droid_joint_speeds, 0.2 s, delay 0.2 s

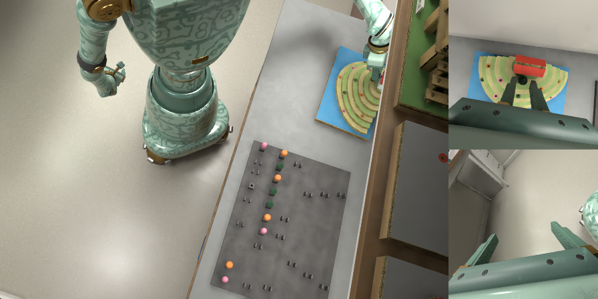R joints -2 20 -98 28 -83 51 26, -215 -260 529, -81 25 -53, 53 71 -47, 110. L joints 8 66 8 113 87 -114 94, 432 520 983, 32 27 -91, 65 -76 0, 27. Torso joints 342. Base. Camera 759 -320 1945, -27 24 -93, 42 90 11

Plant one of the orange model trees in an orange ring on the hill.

[0.00, 0.01, -0.01, 0.03, -0.01, -0.01, 0.02, 0.00, -0.04, -0.06, 0.19, 0.27, 0.05, 0.06, -0.18, 0.75, -0.001, 0.000, 0.000, 0.00]
